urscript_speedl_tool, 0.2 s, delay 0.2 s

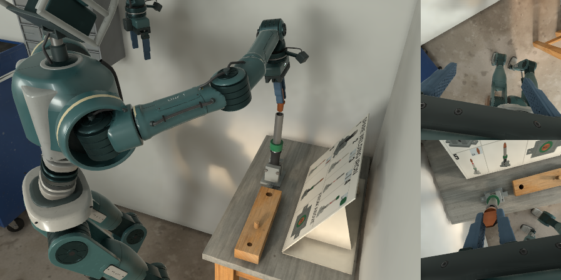R 209 567 1053, 19 98 -7, -39 1 -92, 20. L -248 498 1278, 0 100 0, 48 0 -88, 110. Base. Camera 894, -1 57 82, 100 1 0

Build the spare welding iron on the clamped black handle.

speedl(in_tool([-0.004, -0.005, 0.023, 0.01, 0.00, -0.04]), a=5) # right
rq_move(251) # right
speedl(in_tool([0.000, 0.000, 0.000, 0.00, 0.00, 0.00]), a=5) # left
rq_move(0) # left
set_base([0.000, 0.000, 0.00])
